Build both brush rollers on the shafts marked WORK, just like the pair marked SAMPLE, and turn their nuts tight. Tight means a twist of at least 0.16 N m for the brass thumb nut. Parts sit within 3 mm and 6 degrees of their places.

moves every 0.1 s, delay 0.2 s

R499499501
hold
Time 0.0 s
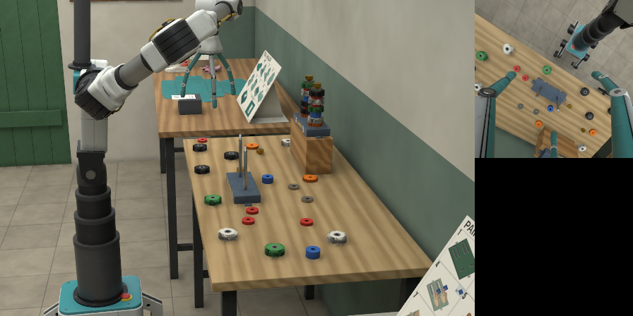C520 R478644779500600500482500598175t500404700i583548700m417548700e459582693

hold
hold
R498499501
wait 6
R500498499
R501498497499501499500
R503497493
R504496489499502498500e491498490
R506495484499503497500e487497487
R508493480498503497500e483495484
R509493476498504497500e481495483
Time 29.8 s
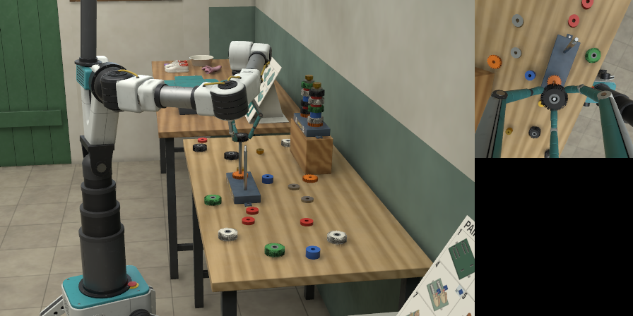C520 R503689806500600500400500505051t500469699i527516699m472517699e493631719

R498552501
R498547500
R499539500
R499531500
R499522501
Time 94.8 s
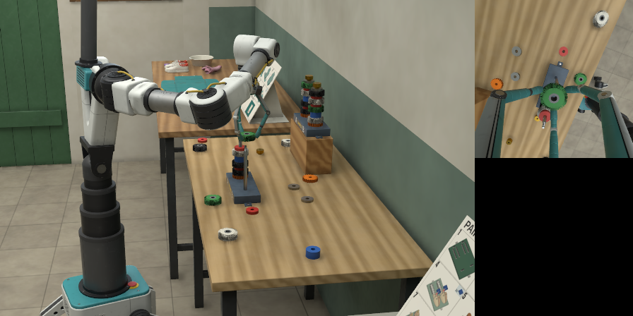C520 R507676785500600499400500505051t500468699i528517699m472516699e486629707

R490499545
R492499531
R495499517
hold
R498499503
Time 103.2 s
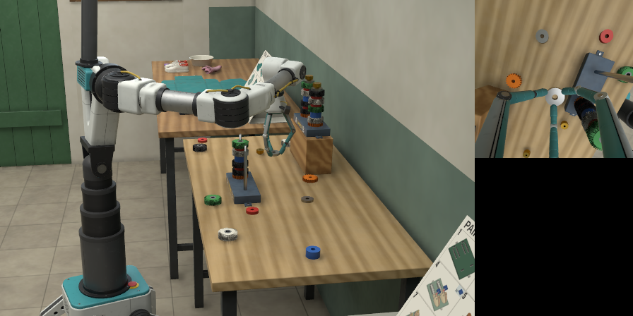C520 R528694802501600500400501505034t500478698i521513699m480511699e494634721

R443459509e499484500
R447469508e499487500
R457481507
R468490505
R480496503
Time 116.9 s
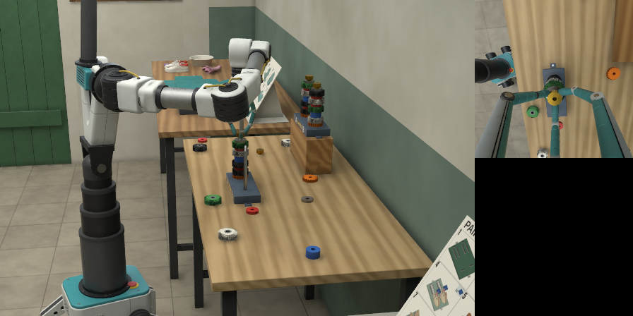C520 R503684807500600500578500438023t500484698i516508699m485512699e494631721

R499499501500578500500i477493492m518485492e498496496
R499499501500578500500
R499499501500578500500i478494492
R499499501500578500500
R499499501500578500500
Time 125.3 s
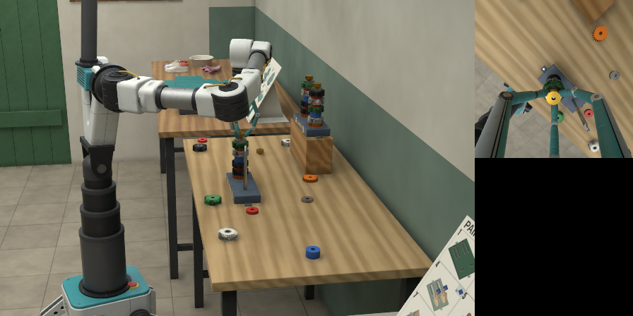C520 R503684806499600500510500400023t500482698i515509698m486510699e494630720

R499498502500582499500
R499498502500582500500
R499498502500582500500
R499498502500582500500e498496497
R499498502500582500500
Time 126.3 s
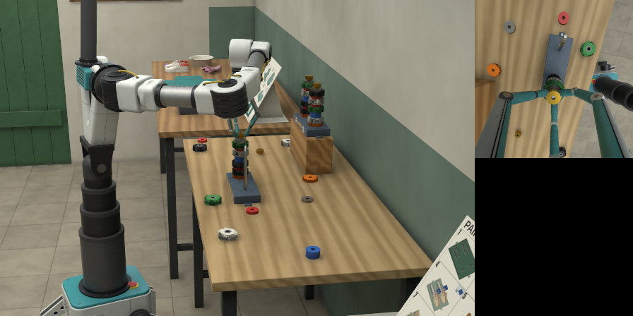C520 R503684806500600500409499541023t500481698i515509698m486509699e493628720

R499498501499578500500
R499498500500558500500
R499498500
hold
hold
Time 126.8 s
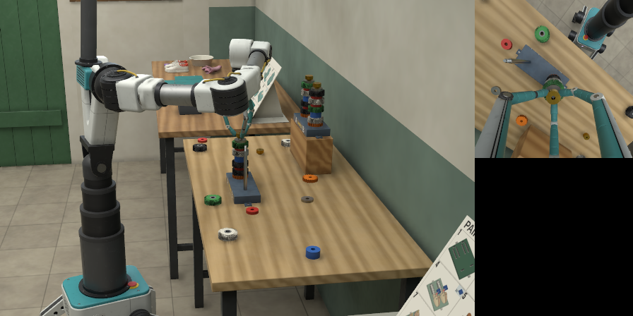C520 R503684807500600500484500599023t500481698i515509698m486509699e493627720

hold
hold
R499498500500497500500t500510497i486492495m512490495
R499498500500492500500t500503499i495497498m504497498
R499498500500481499500t500499500i501500500m499500500
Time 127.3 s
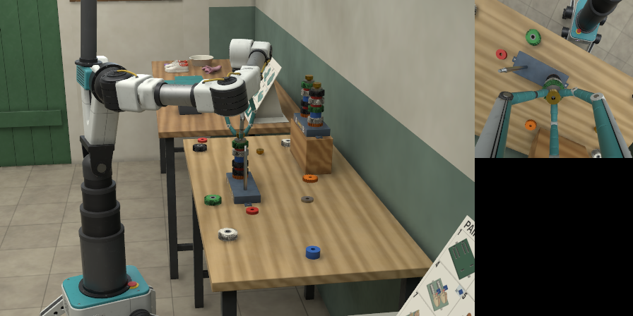C520 R503684807500600500490500600023t500481698i515509698m485509699e493627720

R499498500500468499500t500499500i501500500m499501500
R498499500500452499500t500498500i502500500m499501500
R498499500500438500500t500498500i502500500m498501500
R498499500500429500500t500497500i502500500m498501500e499502498
R499499501500425500500t500498500i503501500m497502500
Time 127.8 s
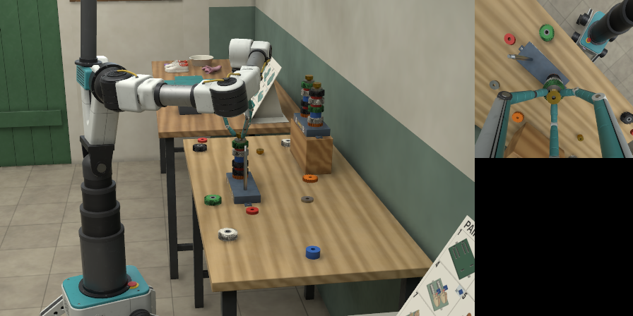C520 R503684806500600500447500585029t500478698i518511699m483510699e493628720

R499499501500424500500i503501500m497502500
R498499501500423499500t500499501
R498499501500423499500i502501500m498500500
R498499500500423499500e499501498
R499498501500423500500
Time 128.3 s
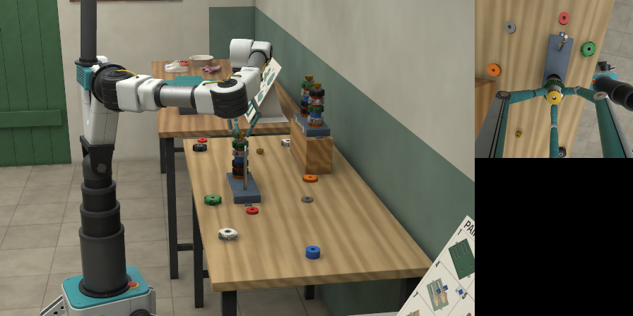C520 R503684806500600500400500499036t500475699i521512699m479513699e493629720

R499498501500423500500
R499499501500423500500t500499500
R498499500500423500500
R498499500500423499500
R498499500500422500500e499503497
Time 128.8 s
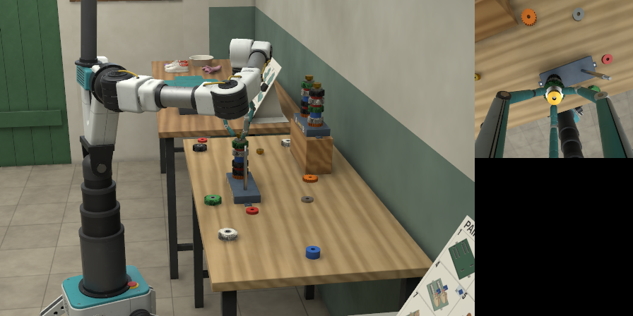C520 R503684806500600500450500414038t500474699i522513699m478512699e494630721

R499499501500422500500
R499498501500423500500
R499498501500423500500
R498499500500423500500e499503498
R498499500500423500500
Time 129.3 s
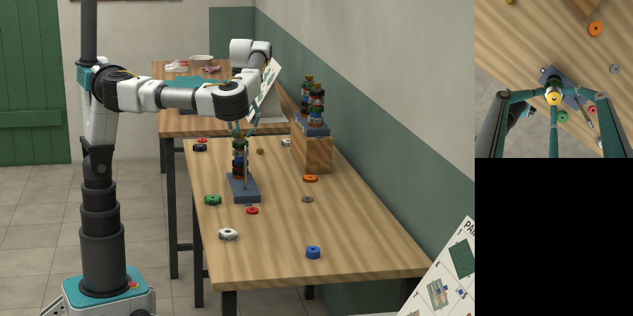C520 R503684806500600500549500413038t500474699i522513699m478512699e494631721

R498499500500423500500
R499499501500423500500
R499499501500423500500e499502498
R499499501500423500500
R499499501500423500500
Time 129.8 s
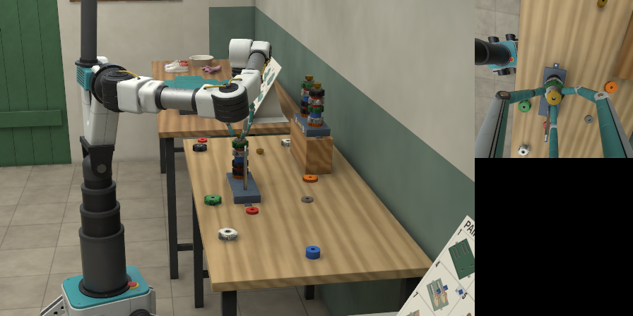C520 R503684806500600500600500499038t500474699i522513699m478512699e494632721

R498499500500423500500
R498499500500426500500
R499499500500445500500
hold
hold
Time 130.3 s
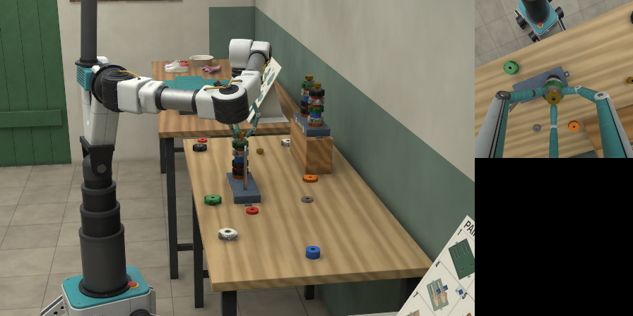C520 R503684806500600500556500583038t500474699i522513699m478512699e494633721

hold
R498498501
hold
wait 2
Rt500505500i496498500m504498500
Rt500510500i491495500m508496500
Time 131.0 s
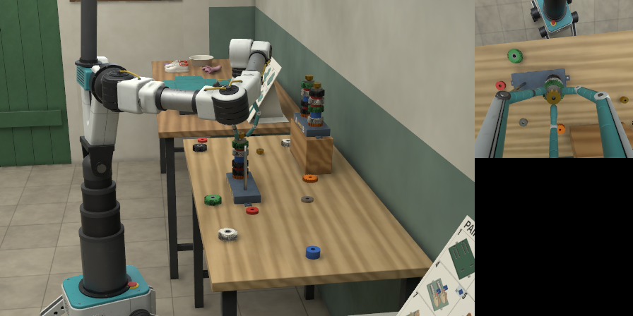C520 R503684806500600500546500589038t500474699i522513699m478512699e494633721

Rt500504499i495497499m504498499
Rt500501500i500500501m500500501
Rt500506498i495497498m505497498
Rt500512497i487492496m514492496
Rt500518494i479488492m520488492
Ri480488492
R499499501500513500500e498496496
R499499501500536500500t500511497i488491496m513492496
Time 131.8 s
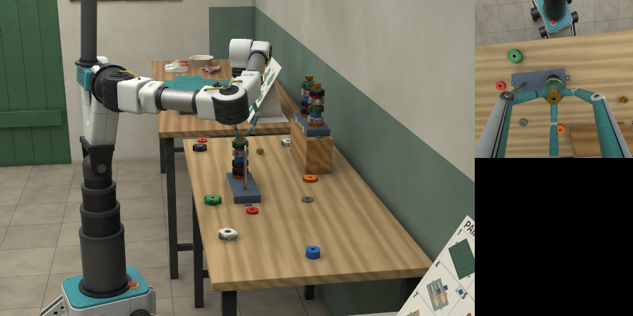C520 R503684806500600500546500589023t500482699i515510699m485509699e494633721

R499499501500558500500
R498499501500572500500m512491496
R498499501500578500500i487492495m511491495
R498499501500581500500
R498499501500582500500t500512497i486492495m512490495e498497496
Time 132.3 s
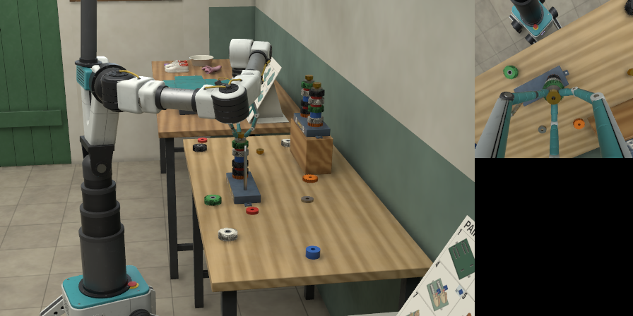C520 R503684806500600500588500548023t500482699i516509699m485510699e494632721

R498499501500582500500t500514496i484490494m515488494
R498499501500581500500t500515495i482489493m517487493
R498499501500581500500t500516494i481488492m518486492
R498499501500581500500
R498499501500582500500t500515495e498497496
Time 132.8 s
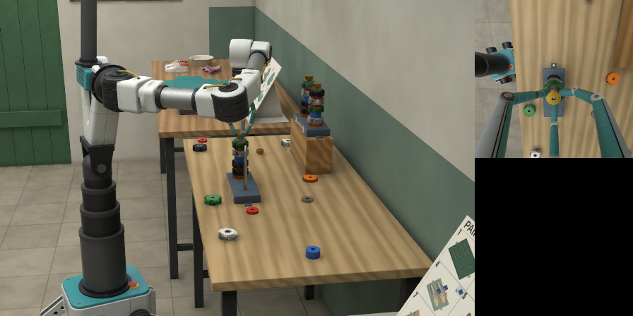C520 R503684806500600500583500444023t500482699i515510699m485510699e494631721

R499499501500582500500
R499499501500582500500
R499499502500581500500
R499499502500581500500e498497496
R499499502500581500500
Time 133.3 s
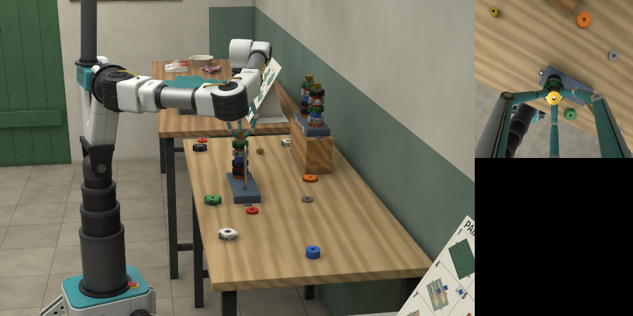C520 R503684806500600500488500401023t500483698i515510699m485510699e494630720

R499499501500582500500
R499499501500582500500
R499499501500582500500m517485492
R499499501500582500500e498496497
R499499501500582500500
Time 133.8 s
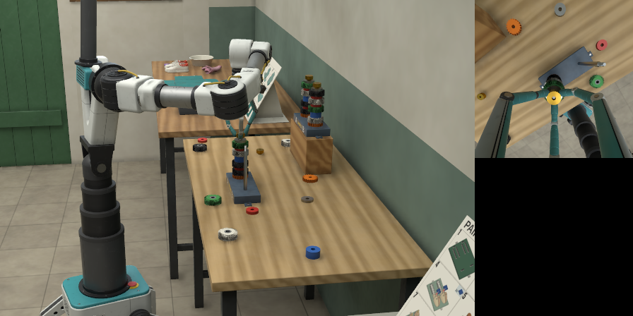C520 R503684806500600500406500466023t500483698i515510699m485510699e493629720

R499499501500581500500
R499499501500581500500m516485493
R499499501500581500500
R499499501500582500500e498495497
R499499501500569500500
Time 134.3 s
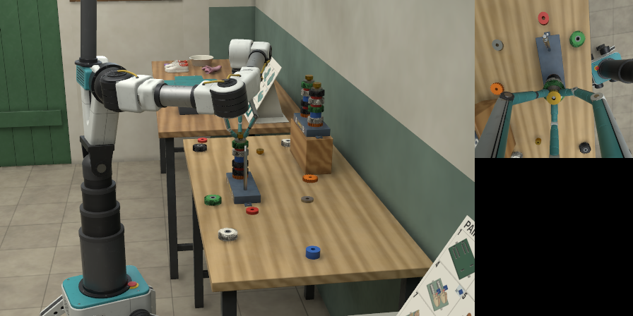C520 R503684806500600500426500568023t500482698i516509699m486510698e493628720

R499499501500545500500
R499498501500523500500
Rt500514497i484490494m512487495
Rt500511497i487492495m509489496
hold
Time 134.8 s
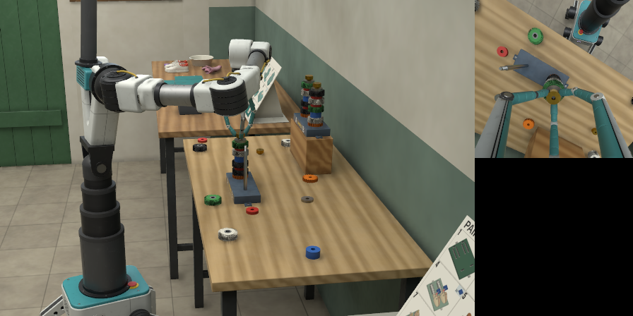C520 R503684806500600500489500599023t500482699i516509699m485509698e493626720

R499499500
R499499500500498500500t500506498i493496498m505495498
R499499500500495500500t500500501i499500500m501500500
R499499500500486500500t500499500i501500500m499500500
R499499501500475500500t500499500i501500500m499500500
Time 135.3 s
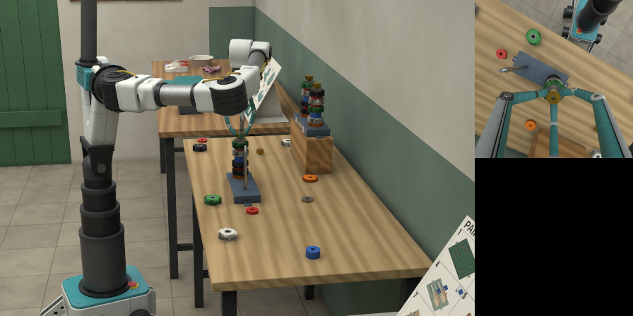C520 R503684806500600500489500599025t500480699i516510699m485509699e493626720

R499499501500460500500t500498500i501500500m498501500
R498499501500445500500t500497500i502500500m498501500
R498499501500433500500t500496500i503501500m497502500
R498499501500427500500m497502500
R498499500500424499500t500499500i502502500m497502500e499503498
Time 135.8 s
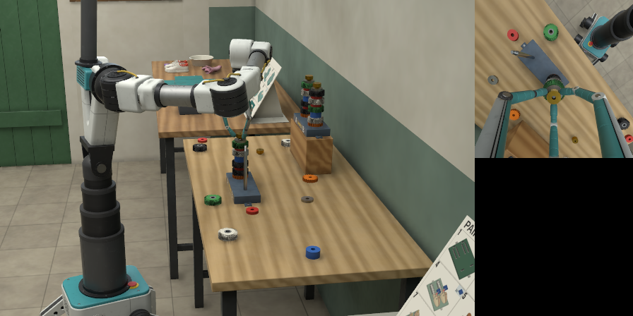C520 R503684807500600500439499579032t500476700i519511699m481511699e493628720

R499499500500423499500
R499499500500423499500
R499499501500423500500
R499499501500423500500e499502497
R498498501500423500500
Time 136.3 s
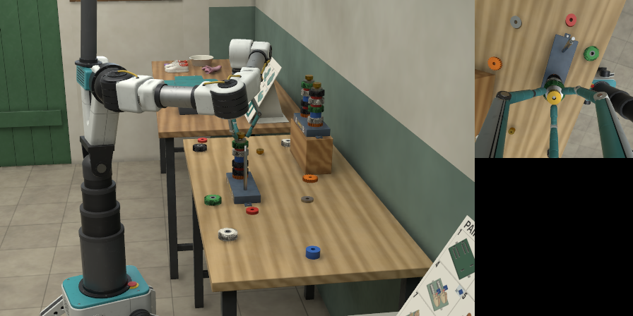C520 R503684806500600500401500488037t500475700i521513700m478512699e494629720

R498498501500423500500
R498498500500423500500
R499499501500423500500
R499499500500423500500e499504497
R498499500500422500500
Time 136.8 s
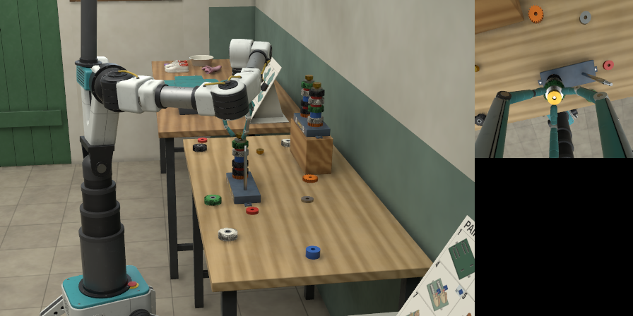C520 R503684807500600500460500409037t500475700i521513700m478512699e494630721

R498499500501422500500
R498499501501423500500e498503495
R499499501501423500500
R499499501500423500500
R499499501500423500500
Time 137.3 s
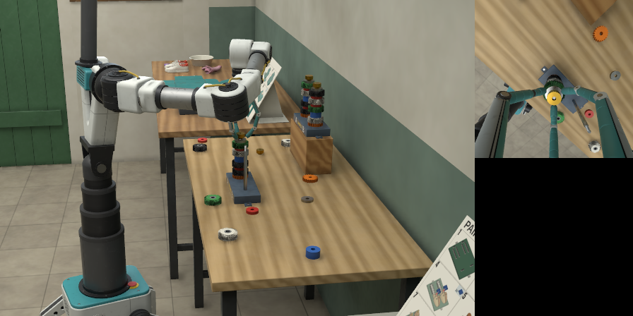C520 R503684806500600500559500419037t500475700i521513700m478512699e494631721

R498499500500423500500e499502498
R498499500500423500500
R498498500500423499500
R499498501500423500500
R499499501500423500500
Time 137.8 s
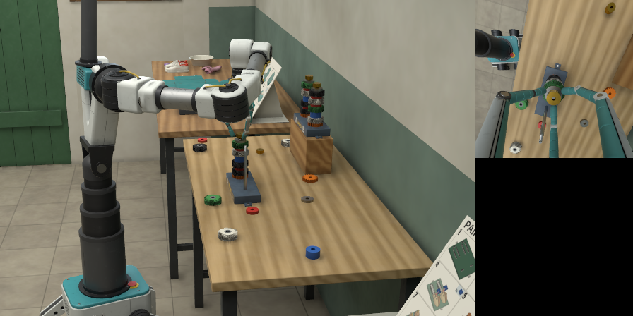C520 R503684806500600500600500509037t500475700i521513700m478512699e494632721

R499499501500423500500e499502498
R499499500500435500500
R498499500500457500500
hold
R499499501
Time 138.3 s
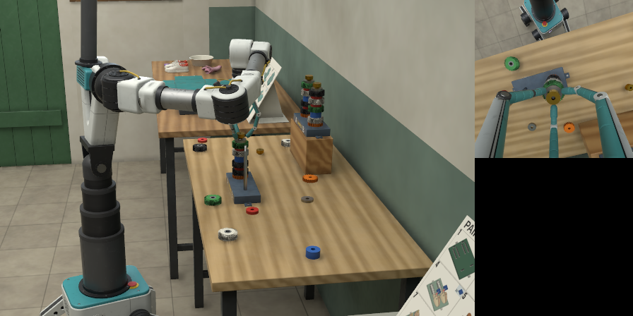C520 R503684806500600500552500585037t500475700i521513700m478512699e494632721

hold
hold
hold
Rt500505500i496497500m504498500
Rm508495500
Rt500505500i496497500m504498500
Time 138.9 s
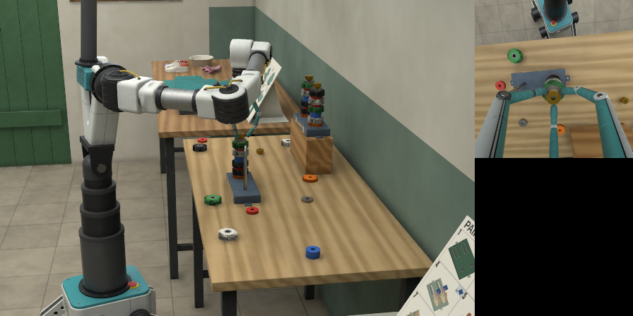C520 R503684806500600500546500589032t500478700i519511700m481511699e494633721

Rt500501500i496498500m504498500
Rt500503499i497498499m503498499
Rt500509497i490494496m511493496
Rt500516495i482490493m518489493
Rt500517494i480489492m521488492
R498498501500513500500
R499498501500536500500
R499498501500558500500
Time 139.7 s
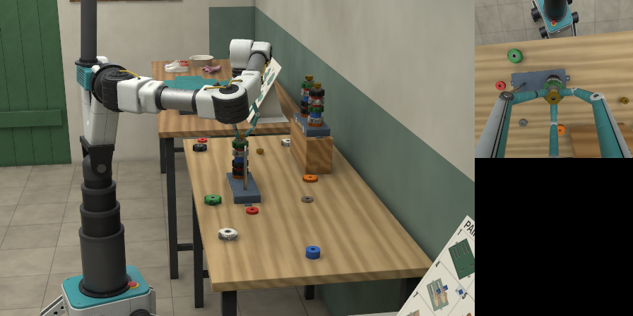C520 R503684806500600500546500589023t500481699i515508699m485509699e494633721

R498498501500573500500i480491492m519487492e498497496
R498498501500579499500
R498498501500581499500
R498498501500581500500t500513496i482492494m517488493
R499498501500581500500t500515496i480491493m519487492
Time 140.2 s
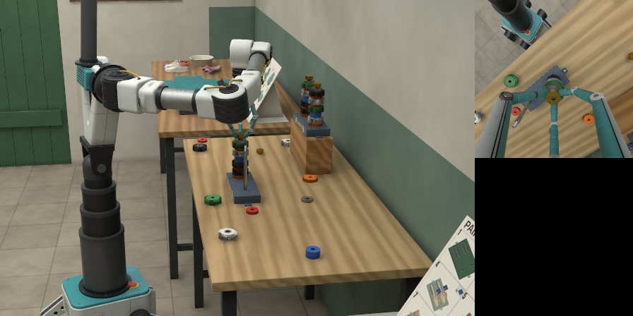C520 R503684806500600500596500528023t500481699i516508699m485509699e494632721

R499498501500581500500m520486491e498496496
R498498501500582500500t500513496i482492493m518487492
R498498501500582500500t500515495i480491492m519487492
R498499501500582500500m520487491
R498498501500582500500m520486491
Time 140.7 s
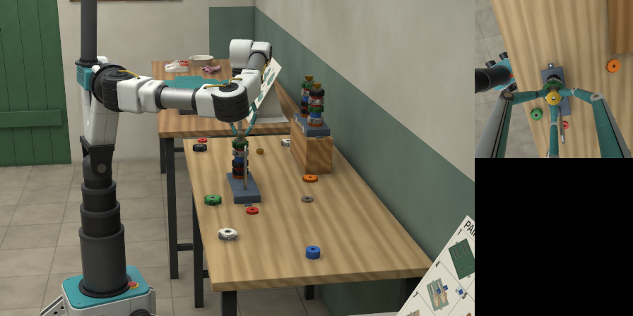C520 R503684806500600500569500427023t500482699i515509699m485509699e494631721

R498498501500582500500m520486492
R498498501500581500500e498497496
R498498501500581500500
R498498501500581500500
R498499501500582500500t500514496m521485491
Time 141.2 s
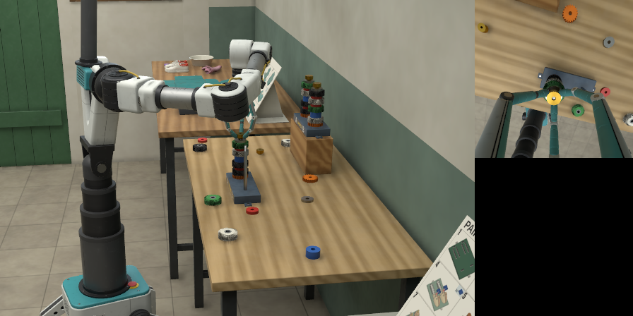C520 R503685806500600500467500406023t500482699i515509699m485510699e494630720

R498499502500582500500e498496496
R499498502500582500500
R499498502499582500500
R499498501499582500500
R499499501499582500500
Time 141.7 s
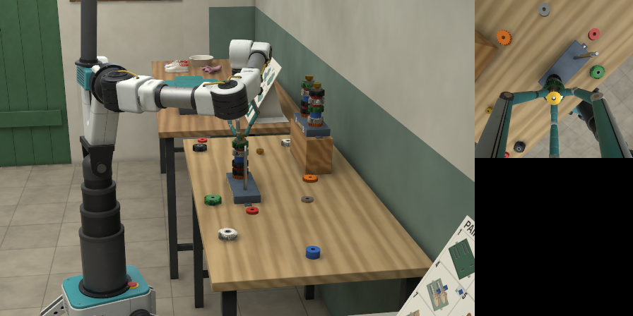C520 R503685806500600500401500487023t500482699i516509699m486509699e493628720

R499498501500581500500
R499498501500581500500e498497497
R499498501500581500500
R499498501500569500500i478492492m519485491
R499498501500546500500
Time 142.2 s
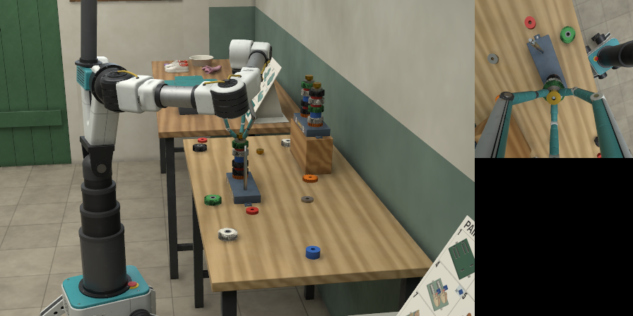C520 R503685806500600500443500582023t500481699i516509699m486509699e493628720

hold
hold
hold
hold
hold
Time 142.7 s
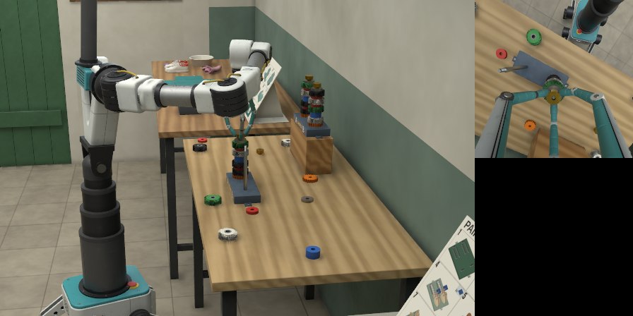C520 R503685806500600500490500600023t500481699i515509699m485509699e493627720

R499498501500497500500t500507498i489496497m510493496
R499498501500492499500t500501500i500500501m500500501
R499498501500480499500t500499500i501500500m499500500
R499499501500467500500t500499500i501501500m499501500
R499499501500451500500t500499499i501501499m499501499e499501498
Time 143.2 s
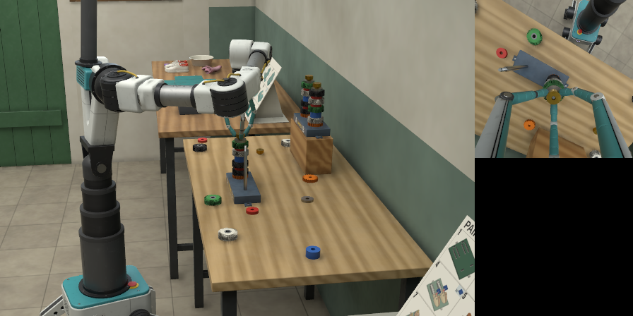C520 R503684806500600500483500599027t500479699i517510700m484509700e493627720

R498499501500437500500t500498499i502501499m498502499
R498499500500428500500t500497500i503501500m497502500
R498499500500423499500m497502500
R499499500500421499500i502501501m497501501e499503498
R498499501500420499500t500499500
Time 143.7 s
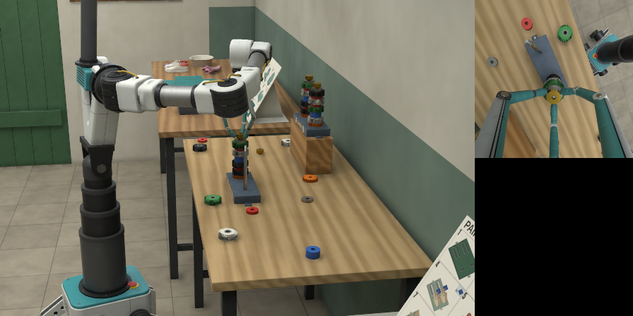C520 R503684806500600500417499556033t500476699i520511699m481512699e493628720

R498499500500420500500i501501500m498501500
R498499501500421500500i501501500
R499499500500421500500e499503498
R499499501500421499500
R499498501500420499500
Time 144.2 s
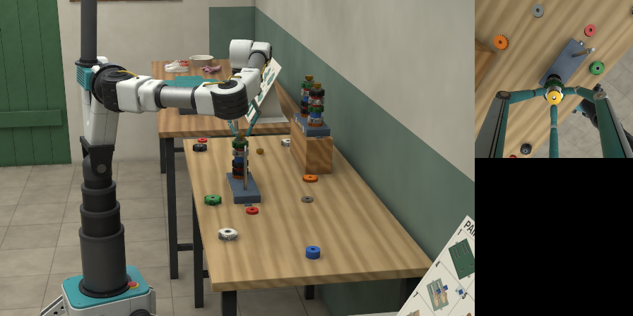C520 R503685806499600500411500454037t500475699i522513700m478513699e494629720

R498499501500420499500
R498499500500420500500
R498499500500421500500e499503498
R499498500500421500500
R499498500500421500500
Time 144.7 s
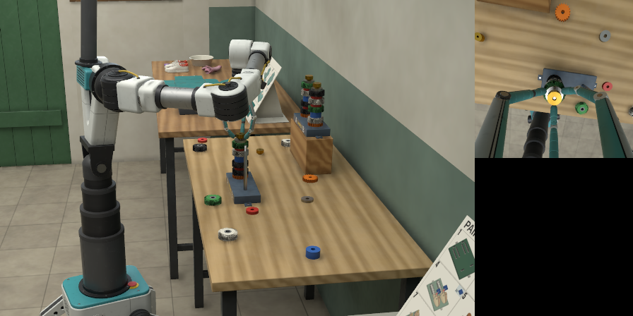C520 R503685806500600500498500400037t500475699i522513700m478513699e494631721

R499499501500421500500
R498499501500420500500e499502498
R498499501500420500500
R498499501500424500500
R499499500500444500500
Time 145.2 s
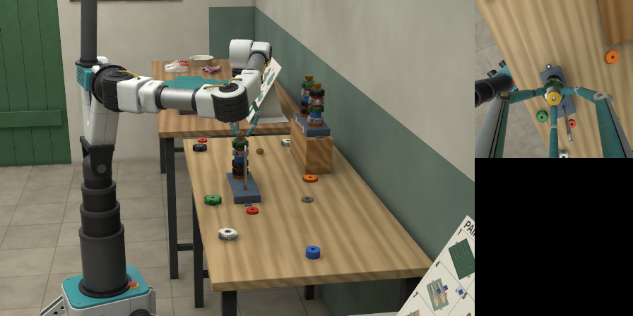C520 R503684807500600500587500450037t500475699i522513700m478513699e494631721

hold
hold
hold
hold
hold
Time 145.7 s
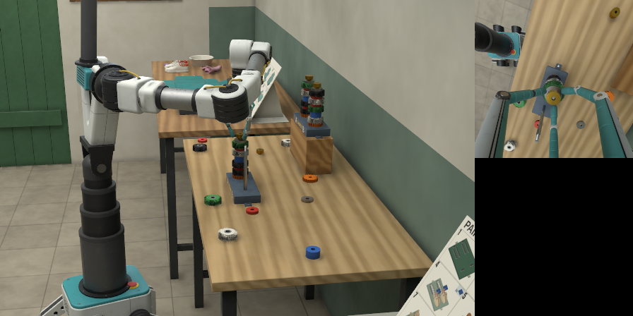C520 R503685806500600500600500497037t500475699i522513700m478513699e494632721

Rt500501501i497498500m502499501
Rt500507501i495497500m507496501
Rt500505500m509495500
Rt500506500i495497500m505497500
Rt500505499i496498499m505497498
Rt500512496i487493495m513492494
